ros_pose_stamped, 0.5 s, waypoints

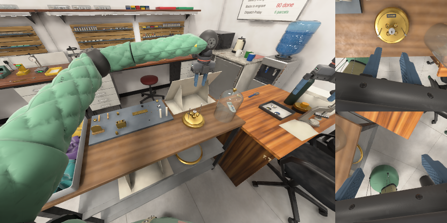R 617 -624 321, 1 0 -100, -40 -91 0, 110. L 745 -142 295, -1 0 -100, 23 -97 0, 35. Base. Head 4 41. Camera 147 -2 602, 75 5 -66, 7 -100 -1
right_pose: {position: {x: 0.6174, y: -0.6243, z: 0.3215}, orientation: {x: -0.978, y: 0.207, z: -0.003, w: 0.001}}
right_gripper: {position: 0.1100}
left_pose: {position: {x: 0.7447, y: -0.1422, z: 0.2953}, orientation: {x: 0.993, y: 0.114, z: -0.008, w: 0.001}}
left_gripper: {position: 0.0354}
base: {forward: 0.0000, left: 0.0000, turn_left: 0.000}
head: {pan: 0.068, tilt: 0.715}

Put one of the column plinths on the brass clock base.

right_pose: {position: {x: 0.6174, y: -0.6236, z: 0.3220}, orientation: {x: -0.978, y: 0.206, z: -0.003, w: 0.001}}
left_pose: {position: {x: 0.8079, y: -0.0675, z: 0.3395}, orientation: {x: 0.994, y: 0.097, z: -0.058, w: 0.007}}
